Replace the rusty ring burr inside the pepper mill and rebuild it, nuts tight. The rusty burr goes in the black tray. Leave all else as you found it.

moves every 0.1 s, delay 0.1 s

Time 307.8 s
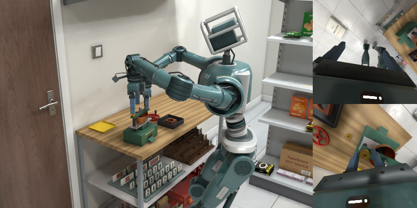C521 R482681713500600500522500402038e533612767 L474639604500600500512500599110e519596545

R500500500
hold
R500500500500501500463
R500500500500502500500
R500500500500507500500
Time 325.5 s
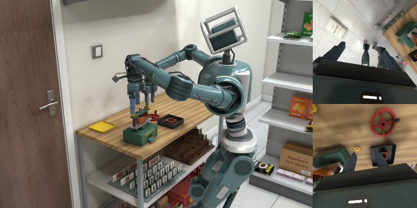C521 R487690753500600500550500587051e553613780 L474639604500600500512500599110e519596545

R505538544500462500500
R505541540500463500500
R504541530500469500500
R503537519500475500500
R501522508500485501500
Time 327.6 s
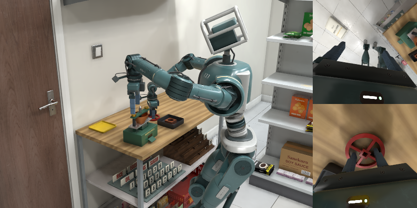C521 R489724777500600499476501597050e551627780 L474639604500600500512500599110e519596545

R500500500501500500460
hold
R500500500500500500500
R500498500
R499484499
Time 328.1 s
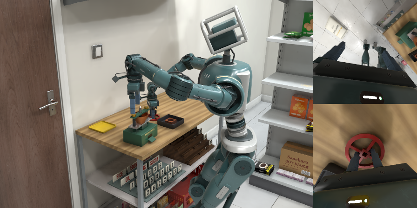C521 R489724776500600500476500597034e551627779 L474639604500600500512500599110e519596545

R498467496e514493506
R497453489e515489507
R496447481e512484504
R493447472e503483501
R492452466e496485498
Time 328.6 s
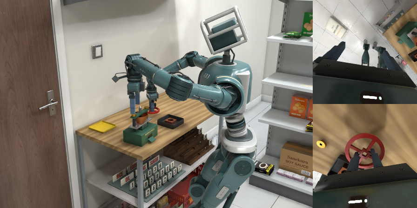C521 R488706772500600500476500597034e557622782 L474639604500600500512500599110e519596545

R491456460e492485496
R491460457e488485494
R490463454e482486491
R489466452e480485489
R489469450e477484486
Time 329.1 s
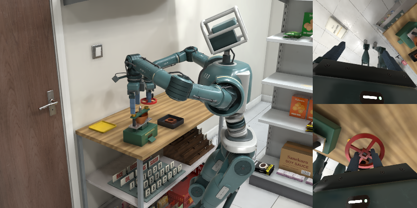C521 R484684751500600500475500597034e552615779 L474639604500600500512500599110e519596545

R489470448e473484482
R489473448e472484479
R489476446e471485476
R488480445e470487473
R488483445e470488470
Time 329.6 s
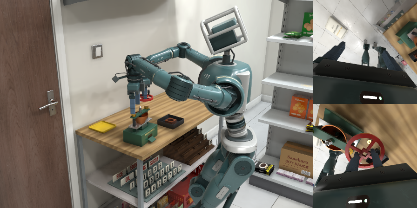C521 R479669724500600500475500597034e538606769 L474639604500600500512500599110e519596545

R489491448e472491469
R491499454500499501500e476494471
R495510470
R498517486
R499514497499500500500
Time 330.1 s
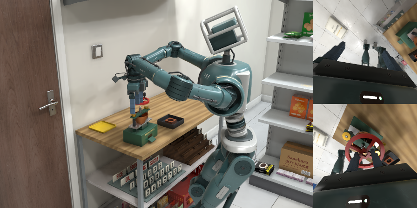C521 R474666700500600500474500597034e524603754 L474639604500600500512500599110e519596545

hold
hold
hold
R501502501
R501506501
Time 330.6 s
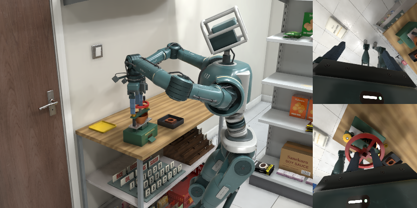C521 R474670699500600500474500597034e523605754 L474639604500600500512500599110e519596545

R500509501
R500510500
R500510500
R501508500
R500505500
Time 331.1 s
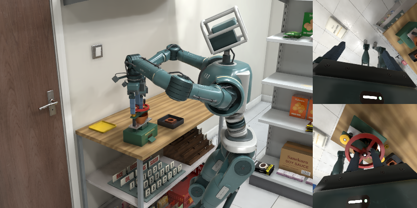C521 R474675699500600500474500597034e523607754 L474639604500600500512500599110e519596545

hold
hold
hold
R500502500
R500504500
R500504500
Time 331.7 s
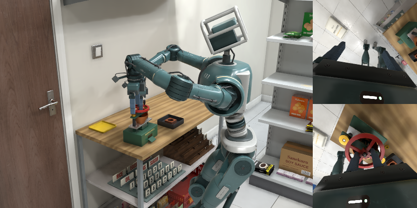C521 R474677699500600500474500597034e523608754 L474639604500600500512500599110e519596545

hold
hold
R500501500500500500513
hold
hold
hold
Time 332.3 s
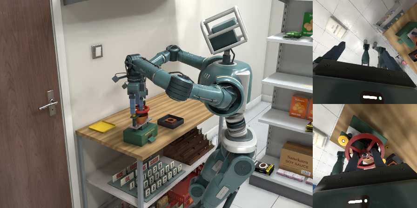C521 R474678699500600500475500597046e522608754 L474639604500600500512500599110e519596545

R500492500
R500479500
R502467507500499500500
R507462519500497500500
R512466533500496500500
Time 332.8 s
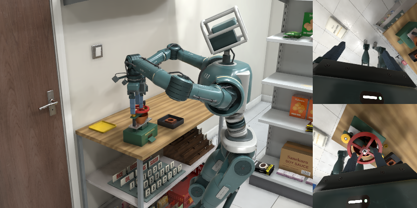C521 R474670700500600500474500597047e524605755 L474639604500600500512500599110e519596545

R517475545500494500500
R519493550500493499500
R518516549500493499500e532510529
R515537541500494499500
R512550531501494500500
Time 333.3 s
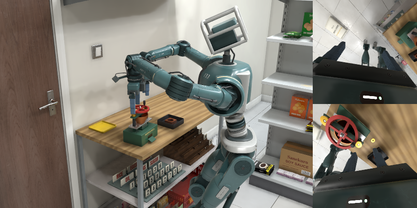C521 R483663722500600499464501593047e540605770 L474639604500600500512500599110e519596545

R509558522501495500500
R506561515500495500500
R505562510500495500500
R504562507500495500500e495520499
R502560505500496500500e490518495
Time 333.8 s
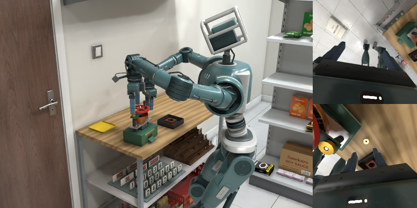C521 R487692733500600500455500589047e544617776 L474639604500600500512500599110e519596545

R501558502500496500500
R501544501500497501500
R501521500
hold
R500499500
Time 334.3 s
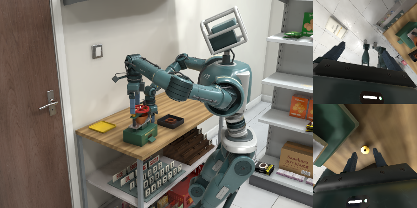C521 R487717735500600500450500587047e540626773 L474639604500600500512500599110e519596545

hold
R499503501500500500497
R499509501
R500515500
R500516500
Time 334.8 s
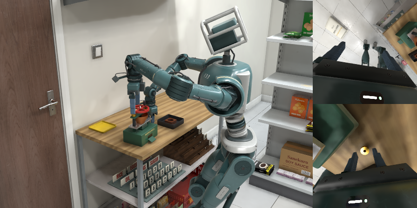C521 R487719735500600500450500587044e540627773 L474639604500600500512500599110e519596545

R500513500
R500506500
hold
hold
R500500500500500500460
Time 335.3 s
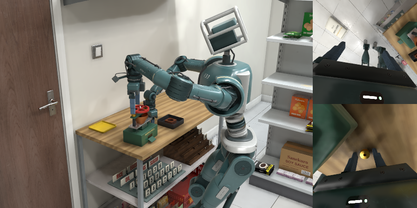C521 R487724735500600500450500587044e538629772 L474639604500600500512500599110e519596545

R500500500500500500460
R500500500500500500461
hold
hold
hold
